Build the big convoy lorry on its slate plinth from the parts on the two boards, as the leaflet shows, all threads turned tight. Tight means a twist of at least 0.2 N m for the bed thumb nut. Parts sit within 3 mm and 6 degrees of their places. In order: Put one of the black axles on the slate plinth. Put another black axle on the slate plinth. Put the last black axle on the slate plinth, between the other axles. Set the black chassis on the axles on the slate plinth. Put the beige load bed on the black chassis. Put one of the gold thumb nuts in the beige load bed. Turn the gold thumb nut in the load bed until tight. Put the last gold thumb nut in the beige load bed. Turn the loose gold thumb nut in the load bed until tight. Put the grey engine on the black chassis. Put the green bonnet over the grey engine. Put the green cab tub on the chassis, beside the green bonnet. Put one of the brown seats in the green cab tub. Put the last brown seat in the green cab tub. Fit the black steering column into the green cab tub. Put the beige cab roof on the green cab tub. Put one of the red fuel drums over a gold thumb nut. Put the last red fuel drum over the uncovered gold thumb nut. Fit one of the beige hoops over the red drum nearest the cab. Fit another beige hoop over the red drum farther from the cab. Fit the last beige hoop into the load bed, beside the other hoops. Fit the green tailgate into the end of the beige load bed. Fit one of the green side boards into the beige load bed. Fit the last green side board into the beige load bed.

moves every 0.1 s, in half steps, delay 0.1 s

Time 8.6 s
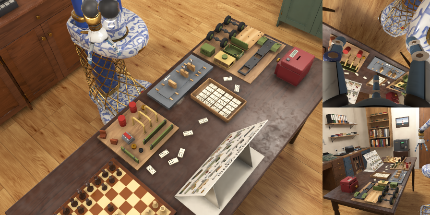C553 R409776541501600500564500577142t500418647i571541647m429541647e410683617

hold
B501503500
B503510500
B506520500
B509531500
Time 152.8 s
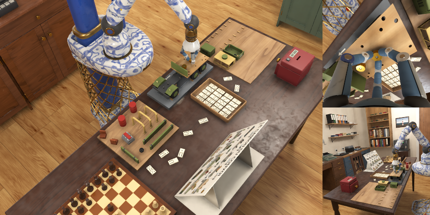C553 R517823569501600500592499461017t500484644i518504645m489510644e465698574

Ri466496480
hold
Rt501518490i465497480m519482484
Rt501516491i468493481m519486486
Rt500507497i484498494m508492495
Rt500499500i500499500m500499500
Rt500499500i500501500m499500500
Ri500501500
hold
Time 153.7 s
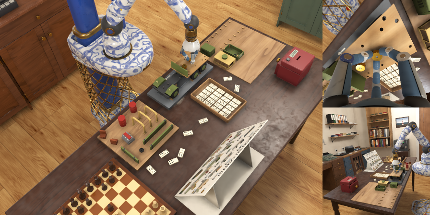C553 R517823569501600501593500463021t500482644i521505646m486509645e465698574

hold
R500474500t500497500i501502500m497501500
R496446496500498500500t500488501i508509500m488506501
R475430469500490500500t500480501i513513500m482510501
R452432438500482503500t500480502i515513501m481511502
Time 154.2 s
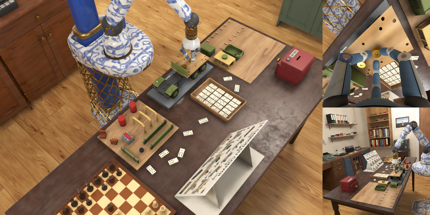C553 R517816568501600501594499465033t500475645i524509646m480512645e458693574

R433454409501474504500
R421478395501470504500
R416494389500468506500i502502500
R414498388500468506500
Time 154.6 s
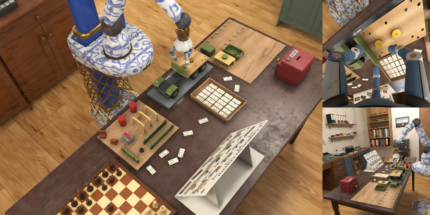C553 R502807549500600501599501483067t500458647i536520647m464521647e446689568

R414500388500468506500i500501500
R414500388499466504500
R414500388499466504500
R414500388499468504500
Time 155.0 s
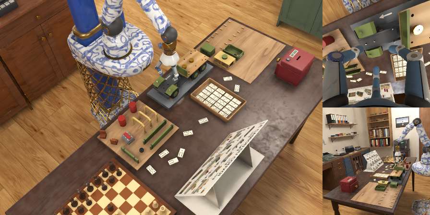C553 R485807525497600501600503507067t500458647i536521647m464521647e440688561

R413500386497468506500
R414500388497466506500
R414502388497466506500
R414502385497468503500
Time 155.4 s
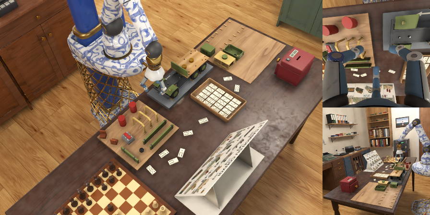C553 R469807505495600500596505528067t500458647i536521647m464521647e438690555

R413504386497468503500
R414508388496466504500
R417524391496466504500
R421542395496468504500
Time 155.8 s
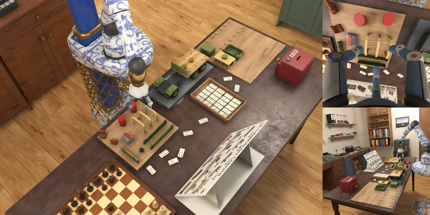C553 R449809478493600497585508552067t500458647i536521647m464521647e434696539

R428564405497472503500
R437576419496478501500
R455568440496484501500
R472550463496490501500e497536460
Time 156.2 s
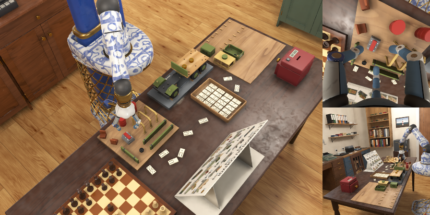C553 R435822460493600494574509567067t500458647i536521647m464521647e429707523

R486528483e503520480
R496510493497498500500e503506494
hold
hold
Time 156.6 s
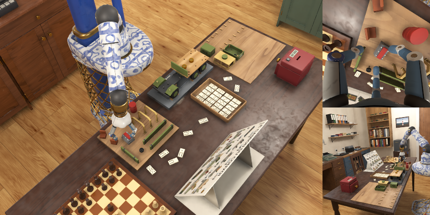C553 R433827456493599493571510569067t500458647i536521647m464521647e430709520

hold
hold
hold
R500526500
R500548500
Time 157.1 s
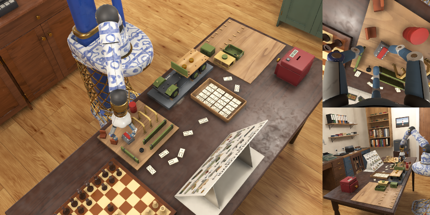C553 R433828456493599492571511569067t500458647i536521647m464521647e430710519

R500554500501500499500
R500544500
R500526500499500499500
hold
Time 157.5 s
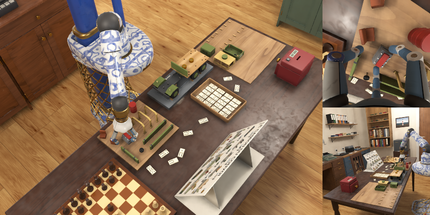C553 R433838456493600493571510569067t500458647i536521647m464521647e430715515

hold
Rt500503500i497499500m503499500
Rt500509500i492496500m507496500
Rt500512500i489494500m510494500
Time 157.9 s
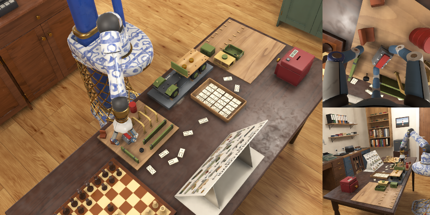C553 R433838456493600493571510569062t500461647i534520647m466520647e430715515

Rt500502499i497498499m503498499
Rt500502499i494497498m506497498
Rt500504498i490495496m510495496
Rt500507498i489495496m511495496
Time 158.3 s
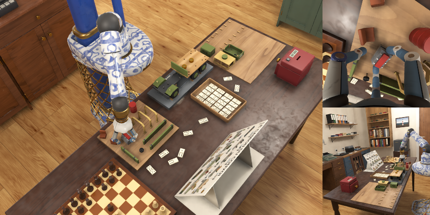C553 R433838456493600493571510569053t500467646i531517646m469517646e430715515

Ri489496497m511496497
hold
hold
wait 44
R500474500
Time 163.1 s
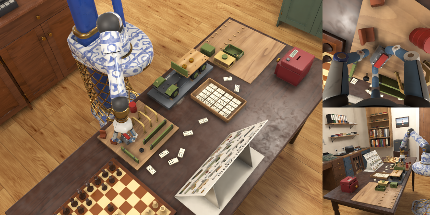C553 R433838456493599492571510569047t500473644i531514646m469514645e430715515

R500444500
R501412504
R508396514500504500500
R531414548500526500500
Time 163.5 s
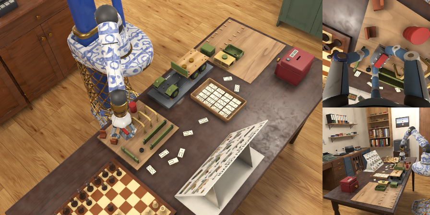C553 R433822457493599492572510569047t500473644i531514646m469514645e429706523

R555446587503550500500
R570474608503564500500
R574490615503568500500
R574498618501568499500
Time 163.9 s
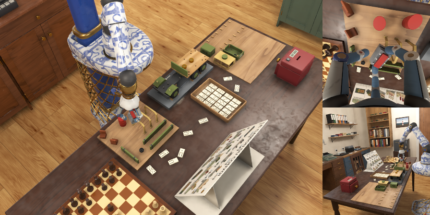C553 R444814475492600495591510540047t500473644i531514646m469514645e434698535

R574500618501566499500
R572502618501566499500
R573502616501568499500
R574500618501568499500
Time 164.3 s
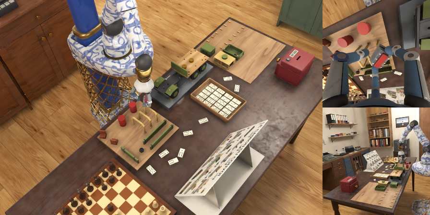C553 R461814502491600499599509486047t500473644i531514646m469514645e442692552

R574500618503568497500
R570502613503564497500
R565508605501560499500
R548518579503546500500
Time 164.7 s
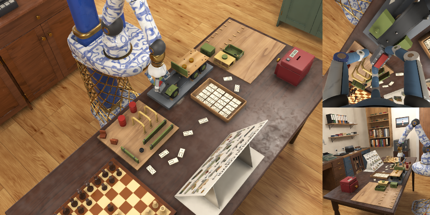C553 R476815526493600503582508444047t500473644i531514646m469514645e445690562

R529526550503528500500
R514520523501512499500
hold
hold
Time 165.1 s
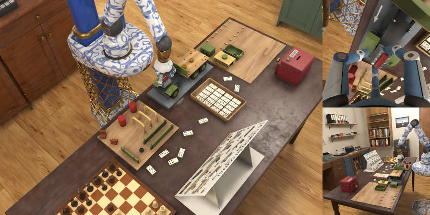C553 R480819533493600505574508434047t500473644i531514646m469514645e449691563

hold
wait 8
R500500500
R501504499499500499500
R501508499497500497500
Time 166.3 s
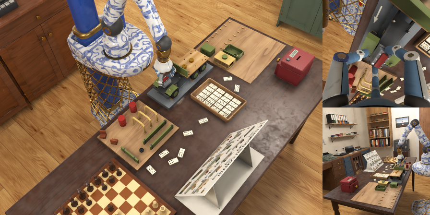C553 R480819533494600505575508434047t500473644i531514646m469514645e449691563

R501508499496500496500
R503506500
R501504501499500499500
R500504500
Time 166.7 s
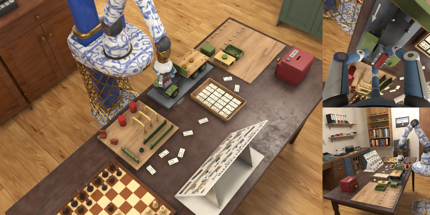C553 R481820532496600503575505434047t500473644i531514646m469514645e449691563

R499506499
R500510500
R500512500
R500510500
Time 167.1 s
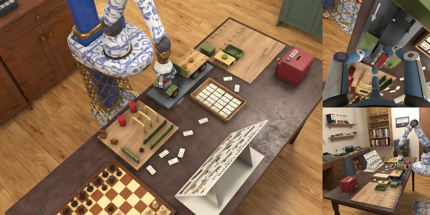C553 R481822532496600502575505434047t500473644i530514646m469514645e451692562

R500510500
R500508500
hold
hold
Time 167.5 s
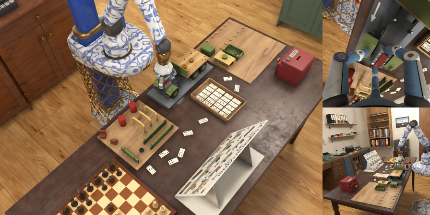C553 R481824532496600502575505434047t500473644i530514646m469514645e452693561

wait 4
Rt500499500i491498498m510498498
Rt500495501i495501499m505501499
Rt500490502i501504500m499504500
Rt500489502i504506501m497506501
Ri504506501m497506501
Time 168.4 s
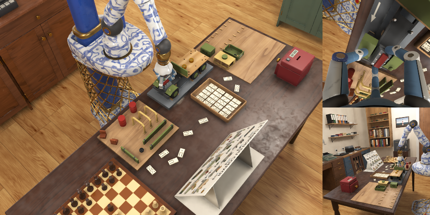C553 R481824532496600502575505434054t500466646i531515646m468516646e452693561

R500500500i504505501m497505501
Ri502502500m499502500
hold
Ri500499500m500499500
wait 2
R500476500
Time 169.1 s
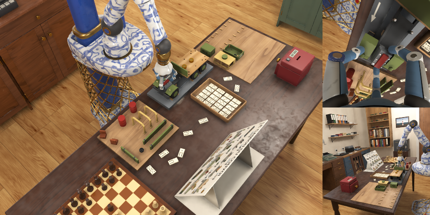C553 R481824532496600502575504434064t500461646i535520647m465520647e452693561

R503450503t500496500i502502500m498501500
R515428518499494499500t500495500i503502500m497502500
R534422537500484500500
R558444564500472500500
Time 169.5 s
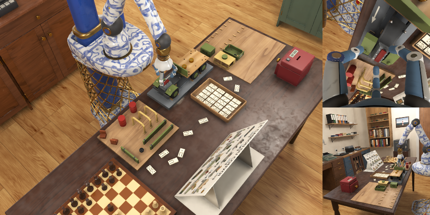C553 R483813535497600502577503436069t500457646i537521647m463521647e443688568

R579474585500462500500
R589494598500458500500
R590500599500458497500e541512527
R587500599500458497500
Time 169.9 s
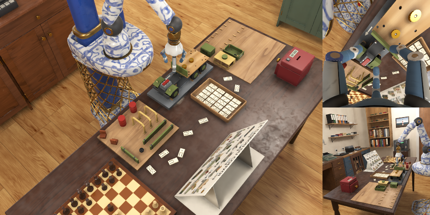C553 R499807553496600500591503459071t500456646i538522647m462522647e447689574

R589500601500458497500
R590502599503458497500
R590502599503458497500
R590508599503456497500
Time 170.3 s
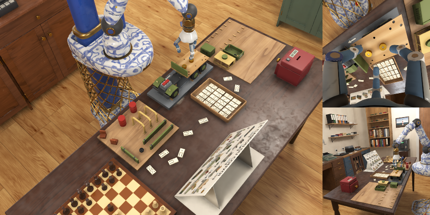C553 R517807573497600499599502488071t500456646i538522647m462522647e458693579

R589516598501456496500
R583536592501458496500
R576558585501462496500
R565580571503470497500
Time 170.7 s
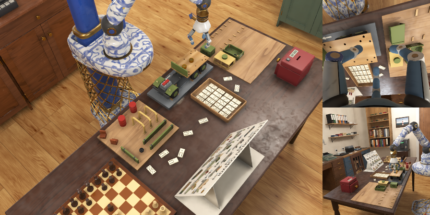C553 R535812593499600499598501519071t500456646i538522647m462522647e473704585

R551590557503478497500
R534576537500486497500
R520554523500490497500
R510528510
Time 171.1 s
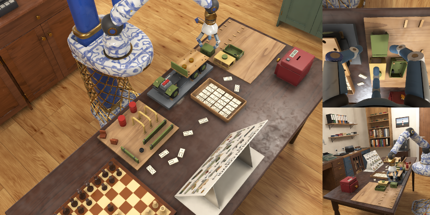C553 R544829604499600499594501533071t500456646i538522647m462522647e484716589

hold
R500502500
hold
hold
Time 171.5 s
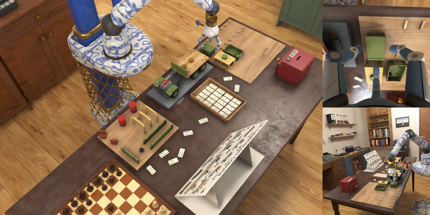C553 R545831605500600499594500534071t500456646i538522647m462522647e485716589

hold
hold
R497514500501500499500
R494528500
R496532501503500500500
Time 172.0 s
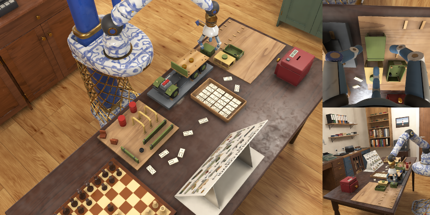C553 R545833605501600500594499534071t500456646i538522647m462522647e485717589

R500528500
R500518500
R500506500
hold
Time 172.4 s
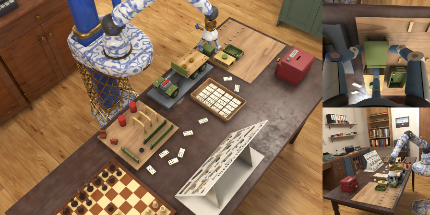C553 R545838605500600501594499534071t500456646i538522647m462522647e487720589

Rt500503500i498499500m502499500
Rt500505500i496498500m504497500
hold
Rt500505500i496497500m504497500
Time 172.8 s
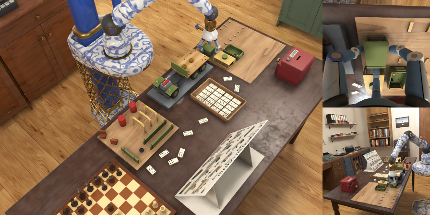C553 R545838605501600501594499534065t500460646i535520647m465520647e487720589

Rt500505500i496497500m505498500
Ri496497500m505498500
Rt500504500i495498500m505498500
Rt500501500i499500500m501499500
Rt500504499i495497498m505497498
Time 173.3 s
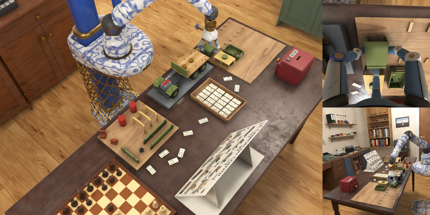C553 R545838605501600501594499534057t500464647i532519647m469518647e487720589

Rt500507498i491494497m509495497
Rt500509497i488492496m511493496
Ri489493497m510494497
Rm508495498
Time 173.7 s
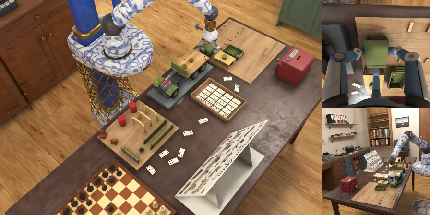C553 R545838605501600501594499534052t500465646i529519646m473516645e487720589

Ri491491497
hold
R500496500i492491497
R500472500
R500444500
R499410499
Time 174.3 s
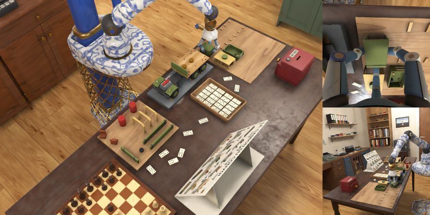C553 R545834605501600501594499534051t500464646i530518646m473515646e485716588

R496388493500502500500
R476386470500516500500t500509498i492490497m505497498
R452402440499534501500
R430434415499550501500
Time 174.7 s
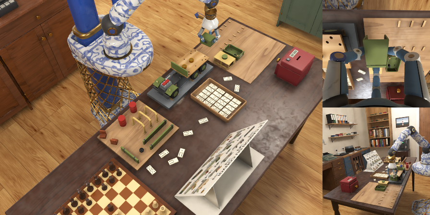C553 R541813601502600501596498527052t500464646i530517646m473515645e472703585

R417464399500560503500
R410478392500566503500
R410480389500566503500
R407482389500566503500i492490497m503497499
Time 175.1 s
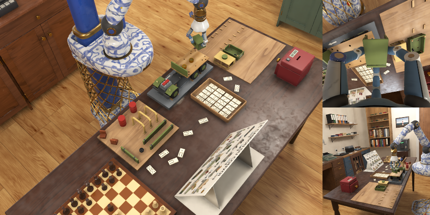C553 R525805580502600501599499484052t500464646i531517646m474515645e456692579

R409484391500566503500
R409488391500566503500
R409492391499566501500
R407498389499568501500
